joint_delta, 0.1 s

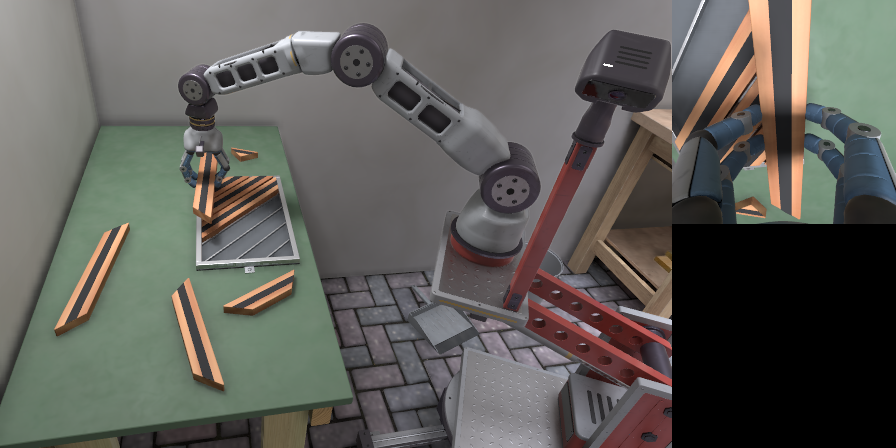R joints -6 55 61 0 65 -20, 1016 72 88, -1 0 -100, 91 42 0, 39, tips 18 -28 146, 18 27 146, -18 27 146, -18 -28 146. Torso joints 374. Base. Camera 455 1019 767, 17 -79 -59, -95 -29 11

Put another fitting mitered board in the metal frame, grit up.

R491446609504426572485t500522492i500468487m500468487r500531488 B500500500
